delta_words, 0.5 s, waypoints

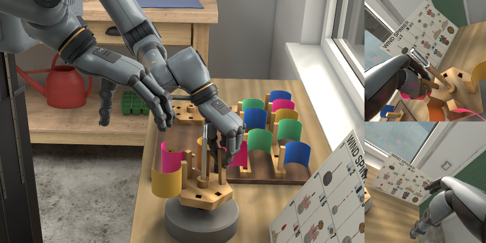R -70 433 832, 21 98 -7, 93 -22 -29, 96, tips 17 -13 122, 29 106 123, 6 107 125, -18 107 121. L 102 653 1060, 5 100 -5, -80 7 60, 0, tips 16 -36 124, 24 -57 124, 6 -45 64, -14 -43 56. Base. Camera 812, 1 47 88, 100 -2 0

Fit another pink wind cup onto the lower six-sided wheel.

R down 1t500500500i500500500m500500500r500500500 L left 2 down 3 away 3 ccw 4t505482494i499517493m500500500r500500500 B500500500
